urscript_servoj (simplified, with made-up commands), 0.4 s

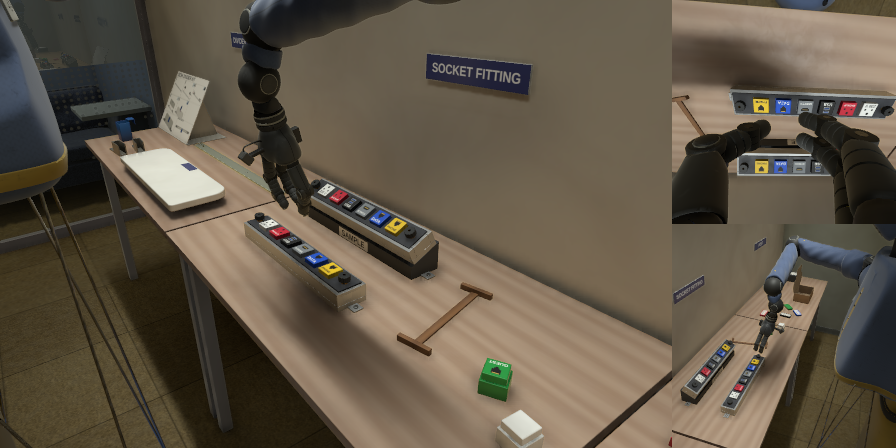R joints 88 40 -107 133 -76 -27 92, 565 -147 992, 23 4 -97, 2 100 4, 34, tips 0 -29 176, 15 28 178, -15 28 178. Torso joints 864. Base. Camera 93 -992 1396, 51 75 -43, 82 -58 -4
servoj([1.5311, 0.7051, -1.8669, 2.3282, -1.3222, -0.4772, 1.6124])
rq_move(197)
set_thumb([0.000, -0.029, 0.176])
set_index([0.015, 0.028, 0.178])
set_middle([-0.015, 0.028, 0.178])
set_torso([0.864])
set_base([0.000, 0.000, 0.0000])

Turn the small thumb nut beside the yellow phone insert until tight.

servoj([1.5659, 0.6925, -1.9089, 2.3301, -1.2897, -0.4690, 1.6058])
set_thumb([0.000, -0.030, 0.176])
set_middle([-0.015, 0.027, 0.178])
set_torso([0.866])
set_base([0.000, 0.000, 0.0003])
